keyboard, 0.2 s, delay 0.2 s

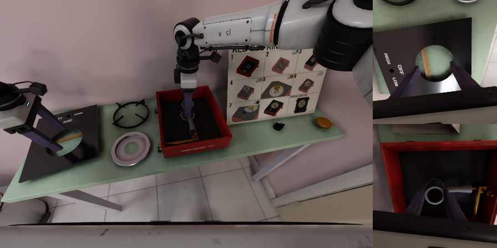R 6 391 393, 0 100 0, 3 0 -100, 47. L -457 412 262, 0 100 0, 39 0 -92, 84. Base. Head 0 52. Camera 466, 0 79 61, 100 0 0

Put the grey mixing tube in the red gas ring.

R> f4 x10
